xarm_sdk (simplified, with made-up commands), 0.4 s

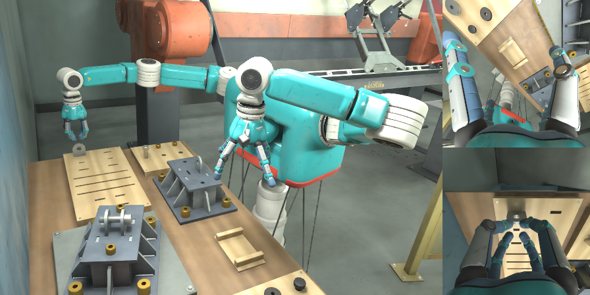R 608 -429 79, -1 0 -100, -58 81 0, 19, tips 0 -16 123, 17 0 123, 0 16 123, -16 0 123. L 428 277 240, 1 -1 -100, 100 -4 1, 126, tips 0 71 123, 95 0 110, 0 -72 123, -90 0 114. Base. Camera 903 790 616, -56 -71 -43, -80 59 7
right.set_servo_cartesian([608.4, -429.3, 78.5, 179.8, -0.3, -144.3])
right.set_gripper_position(129)
right.move_thumb(0.0, -16.1, 123.1)
right.move_index(16.6, 0.0, 123.5)
right.move_middle(0.0, 16.5, 123.3)
right.move_ring(-16.3, 0.0, 123.2)
left.set_servo_cartesian([428.2, 277.4, 239.9, 179.3, 0.4, 87.9])
left.set_gripper_position(850)
left.move_thumb(0.0, 71.4, 123.1)
left.move_index(94.9, 0.0, 109.8)
left.move_middle(0.0, -71.8, 123.0)
left.move_ring(-89.9, 0.0, 113.9)
base.move(0.0, 0.0, 0.0)

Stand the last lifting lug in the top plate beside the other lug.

right.set_servo_cartesian([608.0, -429.4, 75.9, 180.1, -0.2, -144.3])
right.set_gripper_position(130)
right.move_thumb(0.0, -16.3, 123.2)
right.move_index(16.5, 0.0, 123.5)
right.move_middle(0.0, 16.8, 123.4)
right.move_ring(-16.0, 0.0, 123.2)
left.set_servo_cartesian([428.0, 277.4, 240.0, 179.3, 0.4, 87.9])
left.move_thumb(0.0, 72.3, 123.1)
left.move_index(97.2, 0.0, 107.5)
left.move_middle(0.0, -72.5, 123.6)
left.move_ring(-93.5, 0.0, 110.3)
